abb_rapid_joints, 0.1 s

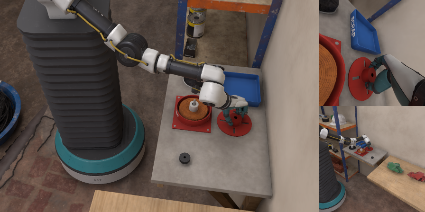R joints 48 24 38 47 -54 -77, 647 -434 886, 28 -22 -93, 75 66 6, 39, tips 15 19 124, 25 74 125, 6 73 125, -10 43 56, -22 41 51. Torso joints 427. Base. Camera 319 -1198 1884, 3 64 -77, 100 -3 1
MoveAbsJ [48.1,23.5,38.0,46.5,-54.0,-77.0], vmax, fine, tool0;
g_MoveTo 39.3;
Set_thumb [14.8,18.8,124.3];
Set_index [24.7,73.6,125.3];
Set_middle [5.9,72.6,125.1];
Set_ring [-10.1,42.5,56.0];
Set_little [-21.7,41.5,51.2];
Set_torso [427.1];
Set_base [0.0,0.0,0.0];

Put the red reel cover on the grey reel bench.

MoveAbsJ [48.1,23.5,38.0,46.5,-53.9,-77.0], vmax, fine, tool0;
g_MoveTo 25.7;
Set_thumb [15.2,25.8,122.8];
Set_index [24.0,70.1,124.4];
Set_middle [5.9,69.7,124.1];
Set_ring [-10.6,42.0,56.4];
Set_little [-21.2,41.5,51.2];
Set_base [0.2,0.2,0.0];
